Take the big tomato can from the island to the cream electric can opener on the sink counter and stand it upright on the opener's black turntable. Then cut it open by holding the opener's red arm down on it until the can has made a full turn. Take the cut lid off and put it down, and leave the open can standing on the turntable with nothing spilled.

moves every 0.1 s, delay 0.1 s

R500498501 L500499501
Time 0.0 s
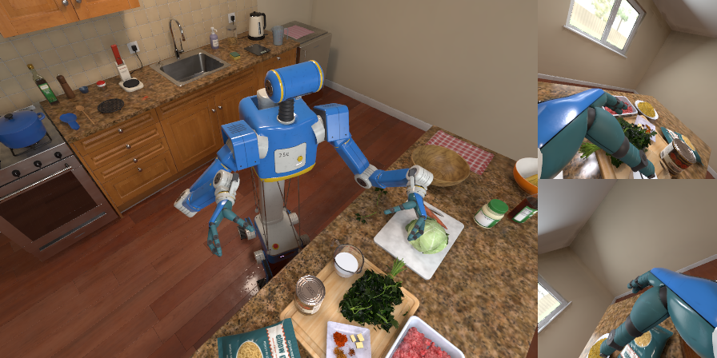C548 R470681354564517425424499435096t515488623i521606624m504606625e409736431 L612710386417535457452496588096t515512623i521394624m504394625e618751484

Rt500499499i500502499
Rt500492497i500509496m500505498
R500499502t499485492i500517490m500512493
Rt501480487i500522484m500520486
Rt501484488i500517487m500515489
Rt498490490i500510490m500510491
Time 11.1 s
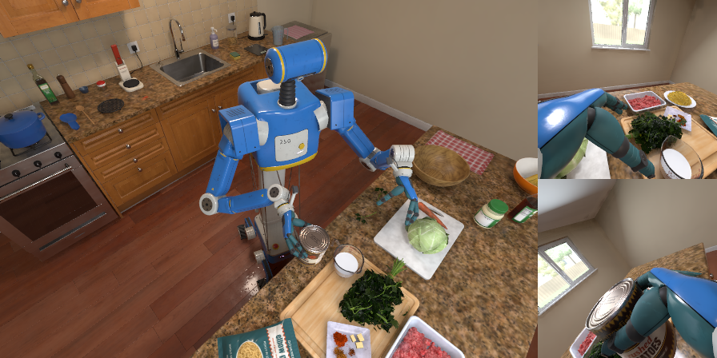C548 R532711371583521449448500415095t514489623i520601626m502597626e433739435 L609706396447570453434500575096t515512623i521394624m504394625e622732496

hold
Rt502517502
hold
hold
hold
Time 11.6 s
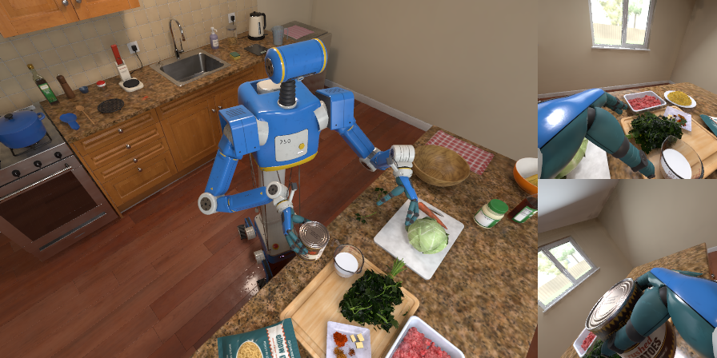C548 R532711372584521450449500414095t514489623i520601626m502597626e433739435 L609706396447570453434500575096t515512623i521394624m504394625e622732496

R499496503
R499496504
hold
hold
R499496502
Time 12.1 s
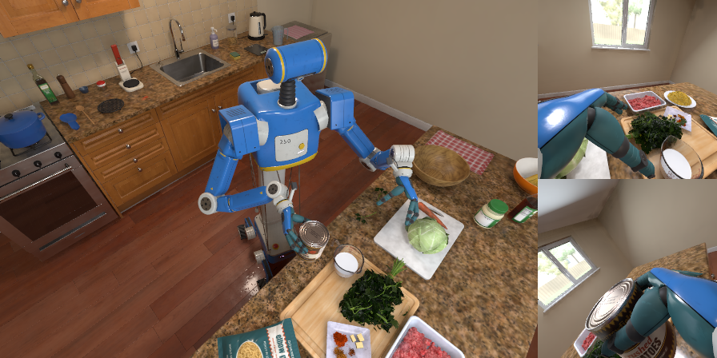C548 R532710373584521450449500414095t513488623i520600626m502597626e433739435 L609706396447570453434500575096t515512623i521394624m504394625e622732496

hold
hold
hold
hold
hold
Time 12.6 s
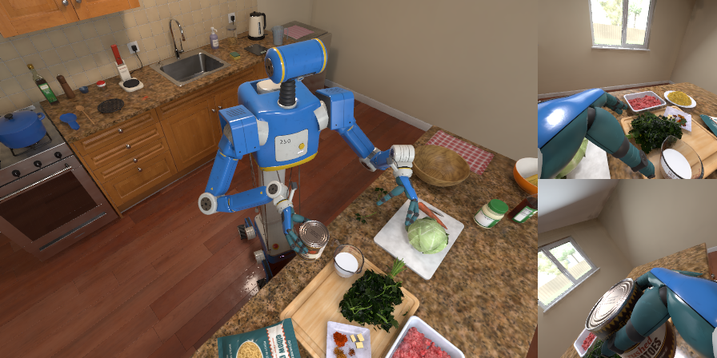C548 R532710373584521450449500414095t513488623i520600626m502597626e433739435 L609706396447570453434500575096t515512623i521394624m504394625e622732496

hold
B497498497
B489493487
B476485473
B464478460
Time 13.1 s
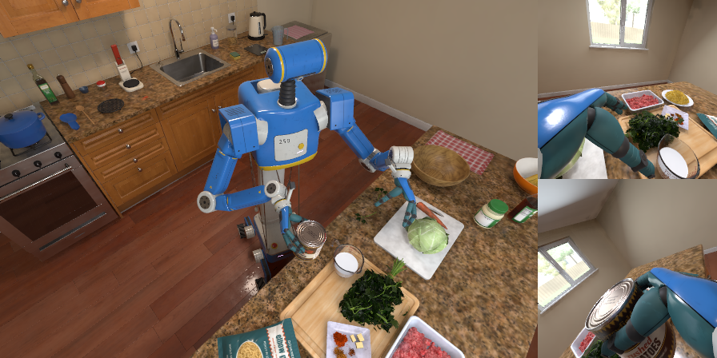C548 R521711375581522445444500417095t513488623i520600626m502597626e426739442 L600707395443570457438499579096t515512623i521394624m504394625e617732495

Rt501517502i499477503m503481499 B455473450
B450470444
R493496504500499499500 B450470444
B455473450
R505497501500500500500 B465480461
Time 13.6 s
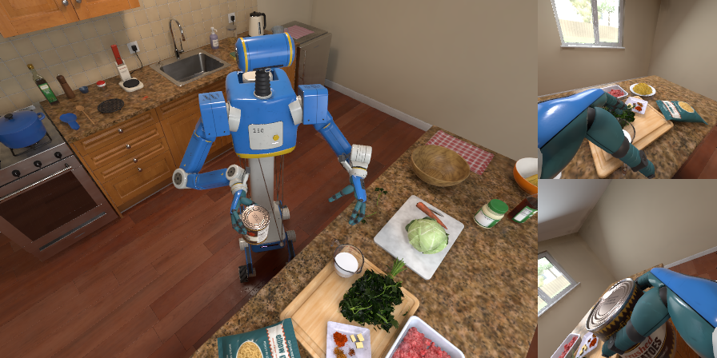C548 R469710396570520432430501428094t512489623i520599626m503597626e392739477 L550705401438571467454501589096t515512623i521394624m504394625e591732494

B477487473
B490495487
B499498494
B502498493
B503496488
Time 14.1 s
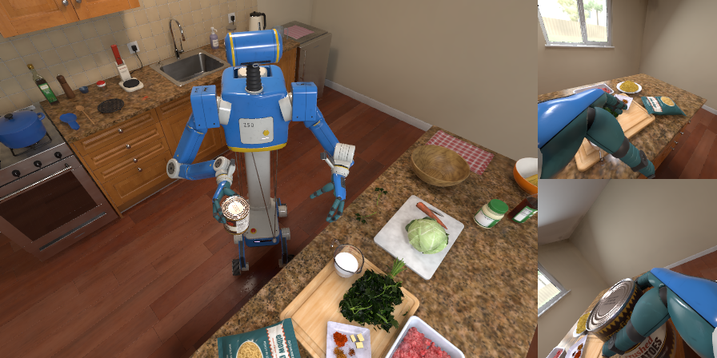C548 R463710399567521429427500432094t512489622i520599626m503597626e385739487 L544706400435570470458500591096t515512623i521394624m504394625e584732493

B504494482
Rt503517502i499479503 B505492476
B506490470
B507489464
B508488459
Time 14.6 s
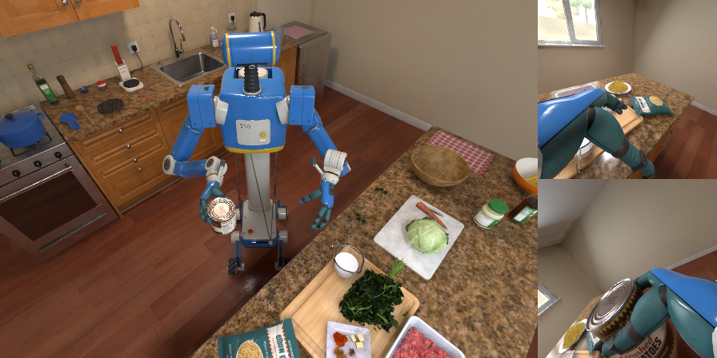C548 R442710399558521421420501441095t513489623i520600626m503597626e376739494 L522706391433570478469500595096t515512623i521394624m504394625e575732480

B508487455
B509486451
B510484445
B511482441
B511481436
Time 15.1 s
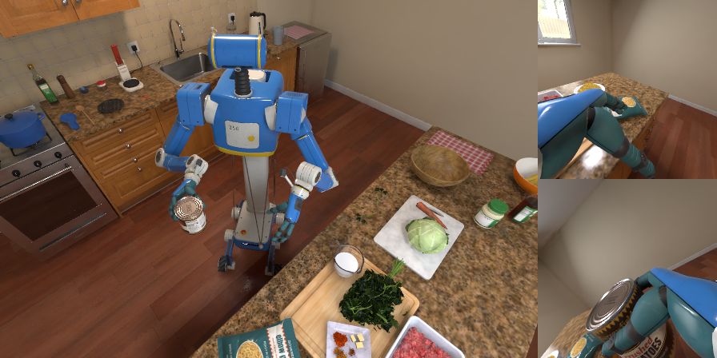C548 R412710403544521413410500455095t513489623i520600626m503597626e362739509 L490706381430570490486500599096t515512623i521394624m504394625e554732458

B512480434
B512479430
B513477426
Rt504518502m501481500 B513477423
B514476421
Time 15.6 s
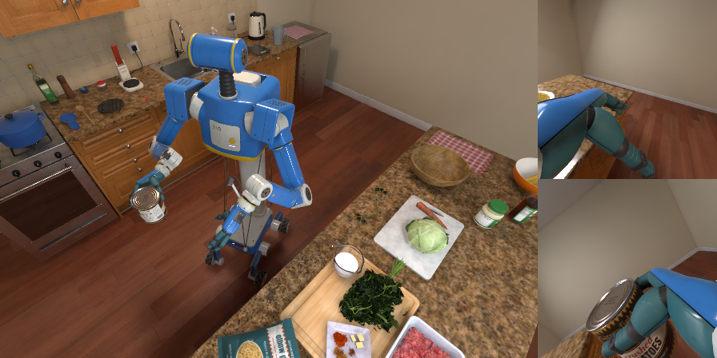C548 R367710418519521404402500480095t513489623i520600626m503597626e347739534 L437706377429570509512500599096t515512623i521394624m504394625e519732434

B514475419
B515474416
B515474414
B515474413
B515473411
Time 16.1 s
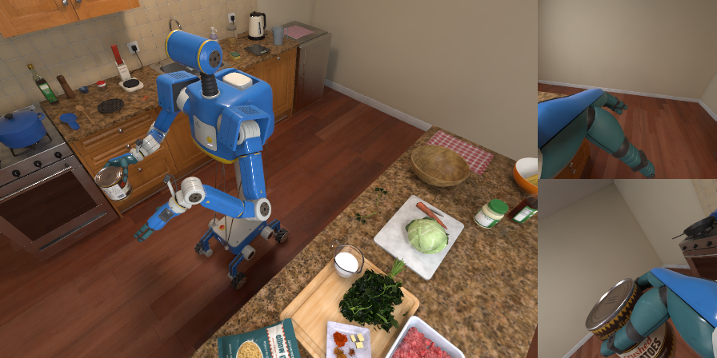C548 R322710450489521403401500511095t515488623i519600626m503597627e338739567 L376706390436570530542500591096t515512623i521394624m504394625e472732419

Rt501518502 B515473412
B515473411
B515473411
B515473411
B515473413
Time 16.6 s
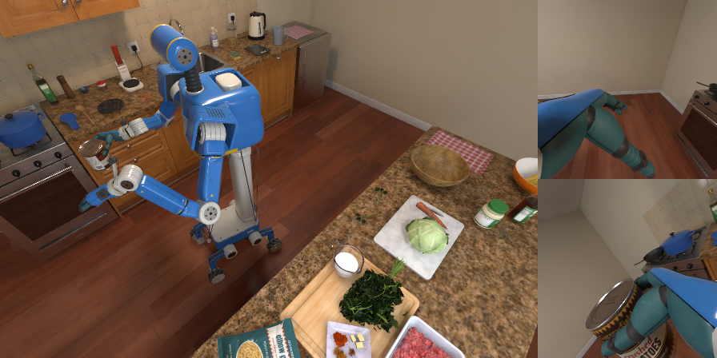C548 R288710498458521412410501543095t514488623i519600626m503597627e341739603 L319706423449570549569500572096t515512623i521394624m504394625e420732420

B515474414
B514474415
B514475417
B514476420
B514477422
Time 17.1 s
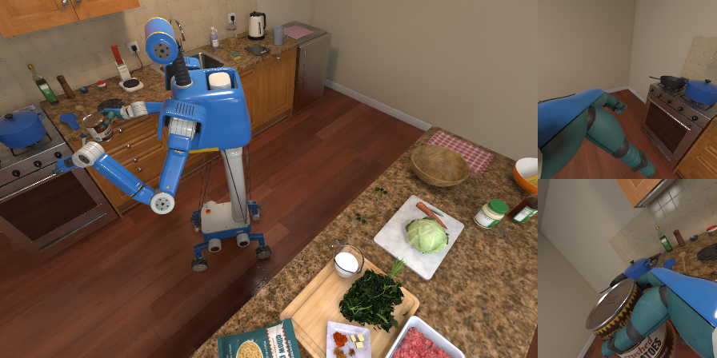C548 R271710556431521430429501570095t513489623i519600626m503597627e354739634 L275706475468571563589500545096t515512623i521394624m504394625e373732436

B513477425
B513478427
Rt501518502i500478503m502482499 B512479431
B512480434
B511481439
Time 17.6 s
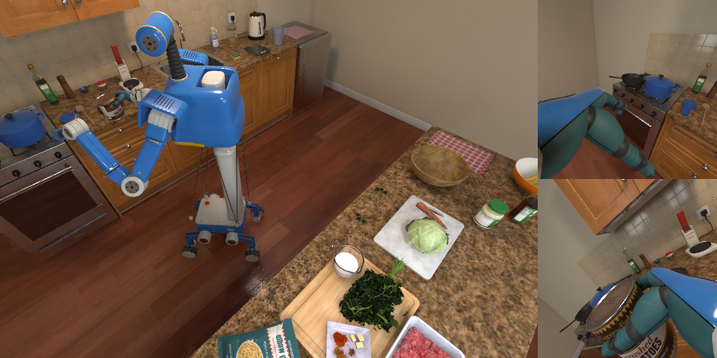C548 R271710602416521450449501586094t512489623i520599626m503597627e372739657 L255706523485571569598500521096t515512623i521394624m504394625e339732460

B510483443
R503496498 B509484446
B509486452
B508487457
B507489462
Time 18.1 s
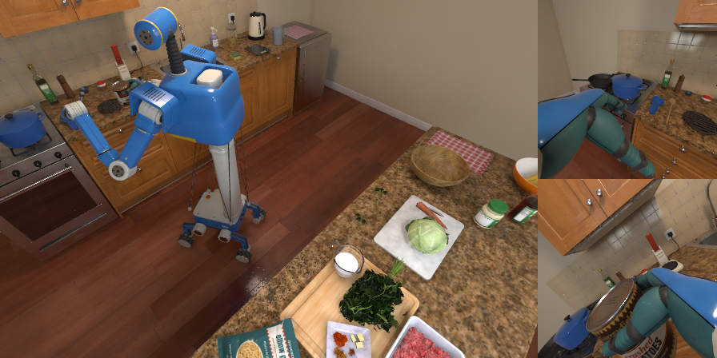C548 R278710631409521465464501593094t512489622i520599626m503597627e388739670 L249706556497571571600500505096t515512623i521394624m504394625e319732483

B506490466
B505492472
B504493477
L502498498500500500500 B503495483
B503497488
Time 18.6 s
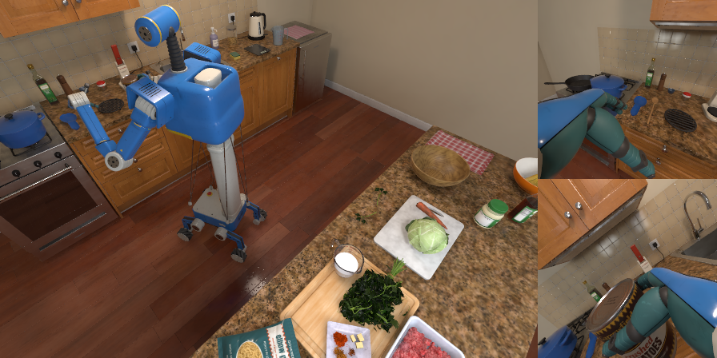C548 R284710647406521474474501596094t512489622i520599626m503597627e398739675 L248706575504571571600500495096t515512623i521394624m504394625e310732496

B502498494
B504499494
B513498486
B526495473
Rt504518502 B539492459
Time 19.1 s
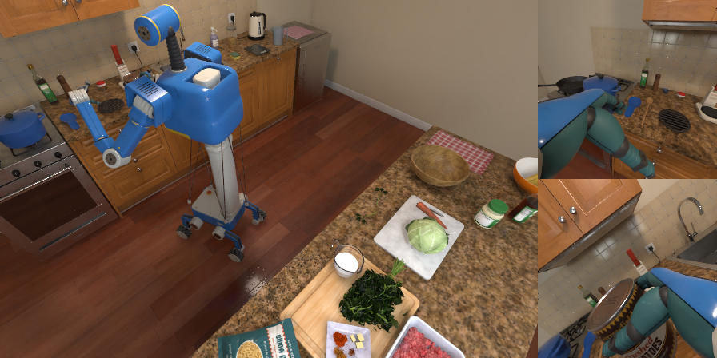C548 R284709657404521481480500598094t512489622i520599626m503597627e398739678 L243705588508570571599501488096t515512623i521394624m504394625e302732504

B549489447
L498501508 B556487439
B561486434
B563486432
B562486433
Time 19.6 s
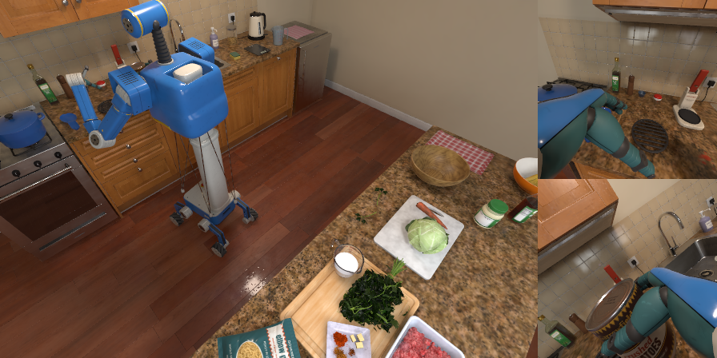C548 R283710704402521503503501600094t514489623i520599626m503597627e400739695 L227706645524571566594500466096t515512623i521394624m504394625e267732546

B557487438
B549489447
B539492457
B528495470
B514498485
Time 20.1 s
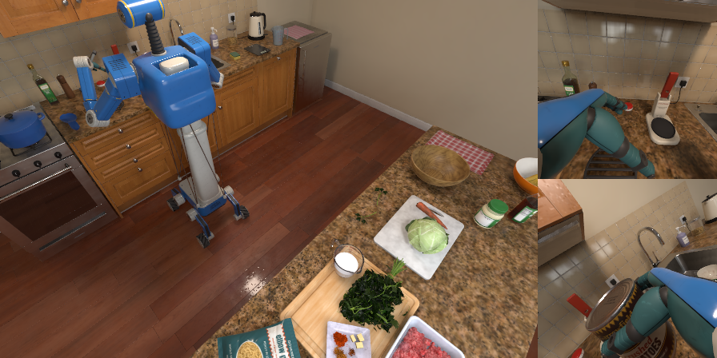C548 R288711734404521518518501598094t514489623i520599626m503597627e403739708 L224707685534571561588499452096t515512623i521394624m504394625e246732585

hold
hold
hold
hold
Rt501518502i500478503
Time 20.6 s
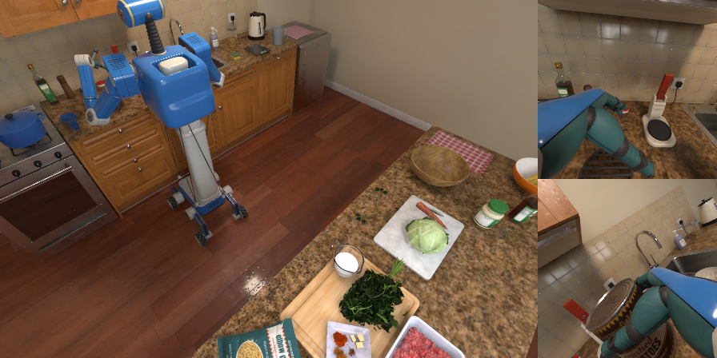C548 R289710733404521519519500598094t514489623i520599626m503597627e403739708 L224706684534571562587500451096t515512623i521394624m504394625e245732586

hold
hold
hold
hold
hold
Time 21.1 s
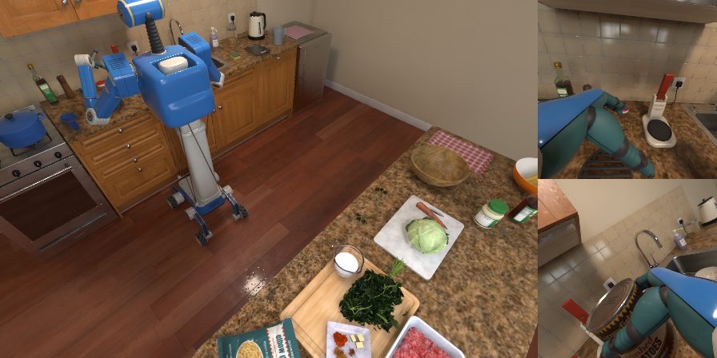C548 R289710733404521519519501598094t513489623i520599626m503597627e403739708 L224706685535571562587500451096t515512623i521394624m504394625e245732586

R488502502500501501500
R475508506
R464512507500502502500e467506499
R459513509500503502500e463505499
R457514509500502502500e461504497
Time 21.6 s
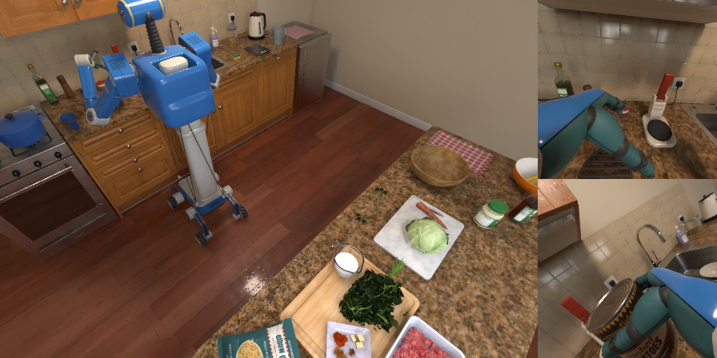C548 R275716737404519521522501598094t512489623i520599626m503597627e391742707 L224706685534571562587500451096t515512623i521394624m504394625e245732586

R457514509500502502500e461502496
R458514509500502502500e461500496
R459513509501503502500e461498496
R459514509501503502500e460496496
R458514509500503503500t504518502i499477503e459493495
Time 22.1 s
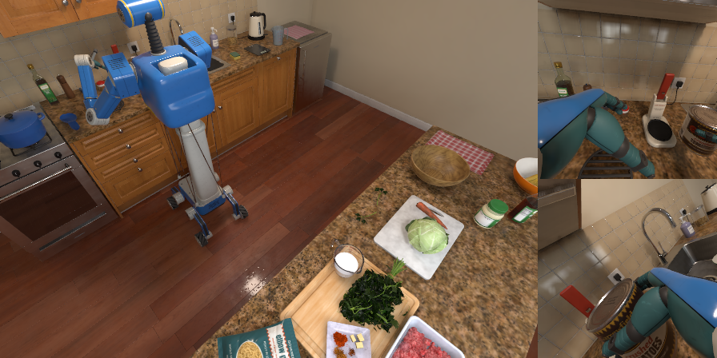C548 R249726744405515526527501596094t512489623i520599626m503597627e370742705 L224706685535571562587500451096t515512623i521394624m504394625e245732586

R458514510e459490495
R458514509500502502500e458487494
R460516509500503502500e457484493
R465518508500503502500e460483492
R477521506e471487493
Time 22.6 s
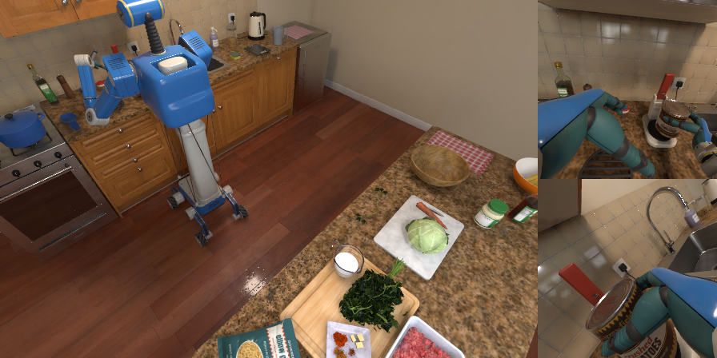C548 R229735749405512530530502595095t514489623i520599626m503597627e349735701 L224706685535571562587500451096t515512623i521394624m504394625e245732586

R490519502e484493495
R499511500500500501500
hold
hold
hold
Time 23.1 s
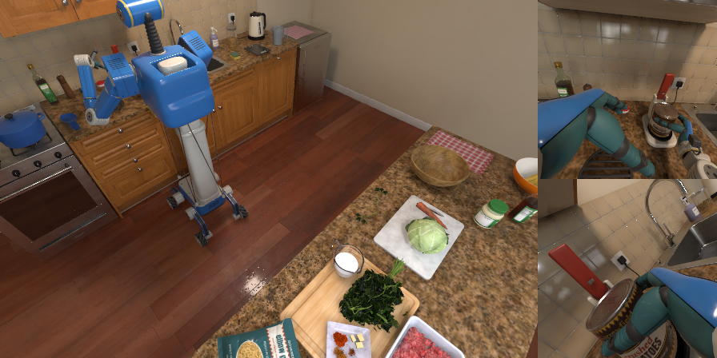C548 R226742749405511530531502595095t514489623i520599626m503597627e345733700 L224706685535571562587500451096t515512623i521394624m504394625e245732586

hold
hold
R503496500
R503495501
hold
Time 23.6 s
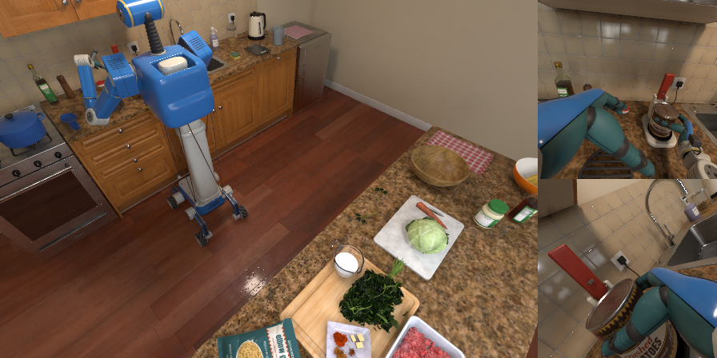C548 R226742750405512530531502595095t514489623i520599626m503597627e345733700 L224706685535571562587500451096t515512623i521394624m504394625e245732586

hold
hold
R504499500t502519502
R505501502501500501500e499502496
R505503502e498504492
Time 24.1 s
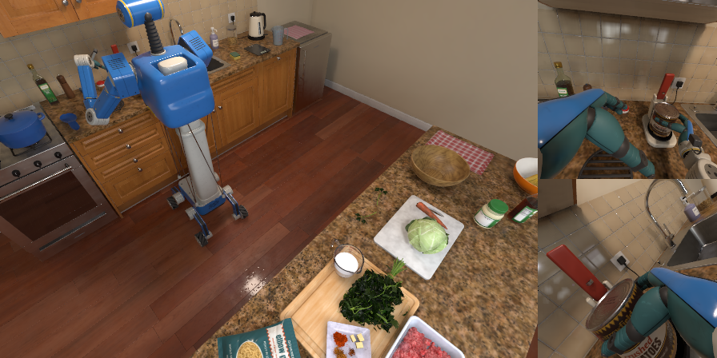C548 R226743751405511530531501595095t513489623i520599626m503597627e345734699 L224706685535571562587500451096t515512623i521394624m504394625e245732586

R504502499e497504490
R503502498e496503490
R502501498e496502491
Re497501495
R503497499
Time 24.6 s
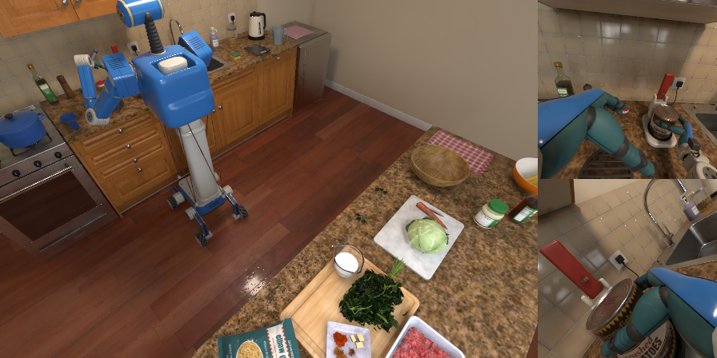C548 R227745751405511530531501595095t513489623i520599626m503597627e345736695 L224706685535571562587500451096t515512623i521394624m504394625e245732586

hold
hold
hold
R502498500t501514502i500483503m501487499
Rt500505501i500494501m500495500
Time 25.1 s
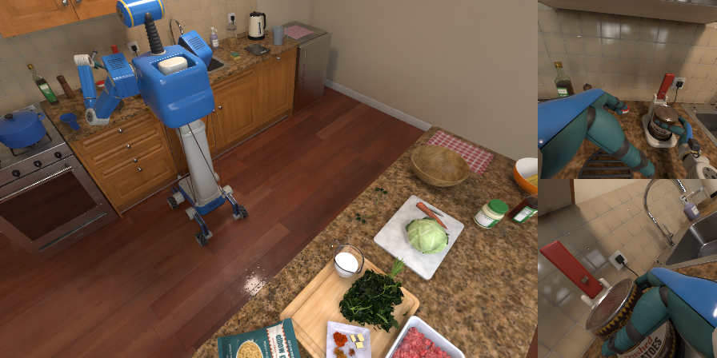C548 R227746751405511530531501595095t513488623i520600626m503597627e345736695 L224706685535571562587500451096t515512623i521394624m504394625e245732586

Rt500499500i500501500m500501500
Rt500497499i500502499m500503500
R503498500t501496499i500504498m500505500
Rt502489495i500517490m501515494
Rt502487492i501520487m501515493
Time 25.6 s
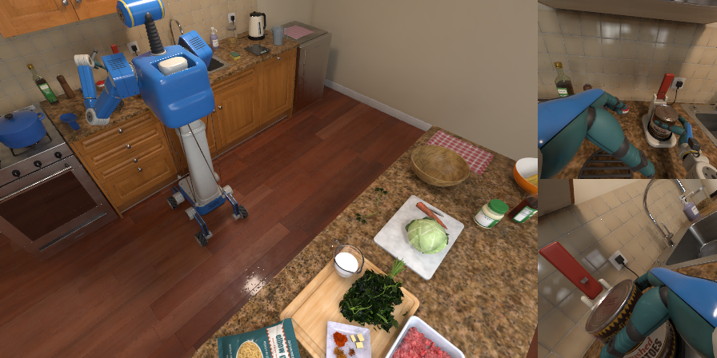C548 R227745751405510530531501595096t513481620i520606624m503605626e345736695 L224706685535571562587500451096t515512623i521394624m504394625e245732586

Rt500492494i501513491m501512493
Rt501499498i501503498
Rt501502501m501503498
Rt502502502
Rt501502501i500499501m500501500
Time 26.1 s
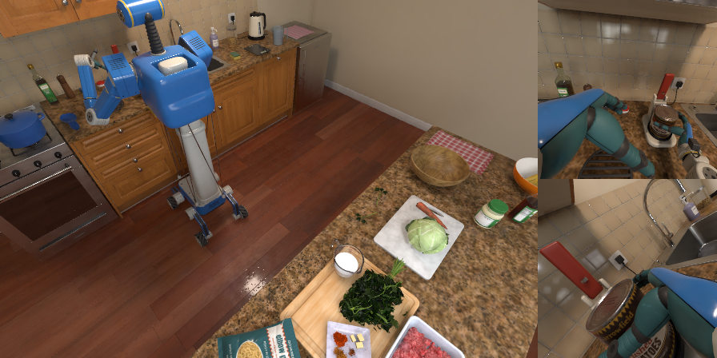C548 R227745751405511530531501595096t515475616i521618617m504617618e345736695 L224706685535571562587500451096t515512623i521394624m504394625e245732586

Ri500499501
hold
Rt499500500
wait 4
R501499500
hold
hold
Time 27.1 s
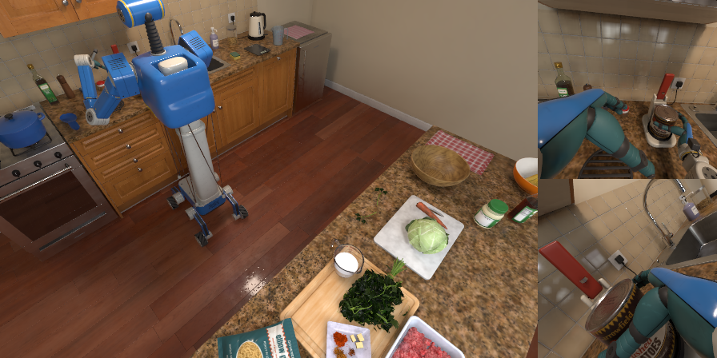C548 R227746751405511530531501595096t515476617i521617618m504617619e344736695 L224706685535571562587500451096t515512623i521394624m504394625e245732586

hold
R504483500498499493500
R505469500497497487500
R506460500496495484500
R505461500496495484500e500488522
R503460501497494483500e499477536
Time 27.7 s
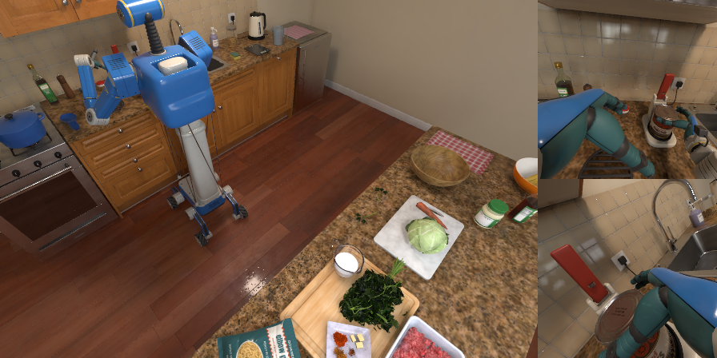C548 R228732751408531524526501597096t515476617i521617618m504617619e346734699 L224706684535571562587500451096t515512623i521394624m504394625e245732586

R501463502498492483500e498468543
R498464505498489485500e498463542
R497466507499488486500e495463533
R496466508499487487500e492465525
R495465507499487488500e490466520
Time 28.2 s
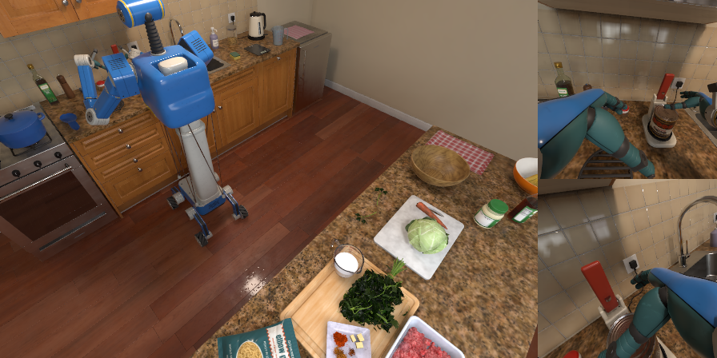C548 R227717752416554509510498600096t515476617i521617618m504617619e344717718 L224706685535571562587500451096t515512623i521394624m504394625e245732586

R495464508499487488500e488463518
R492465508499488488500
R480471510500490490500
R468479507500493493500
R463491492e466465485
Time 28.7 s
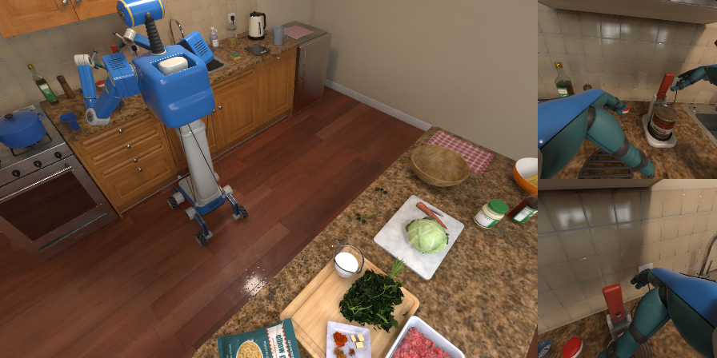C548 R218701757429570491488500599096t515476617i521617618m504617619e334697722 L224706685534571562587500451096t515512623i521394624m504394625e245732586

R465501477e471477481
R479503480e481490485
R494500491
hold
hold
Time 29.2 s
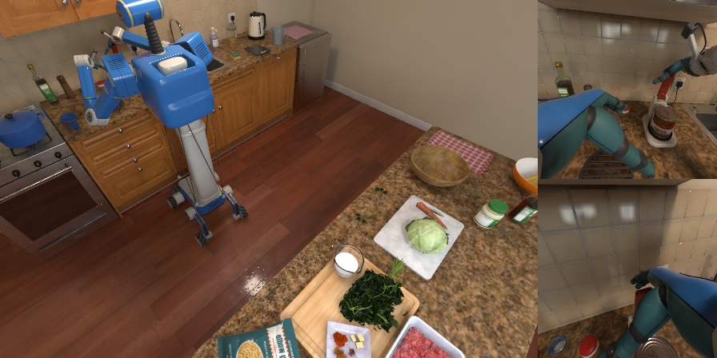C548 R208702750430571491487500599096t515476617i521617618m504617619e326691717 L224706684535570562587500451096t515512623i521394624m504394625e245732586

hold
hold
R507501493
R514503486
R523506480
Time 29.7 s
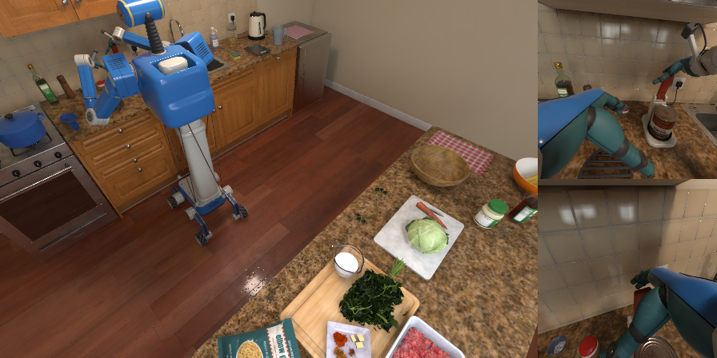C548 R210703749430571491488500599096t515476617i521617618m504617619e328694718 L224706685535571562587500451096t515512623i521394624m504394625e245732586

R528508475
R530514473
R529518474
R526526475e521527501
R522530479e520524500
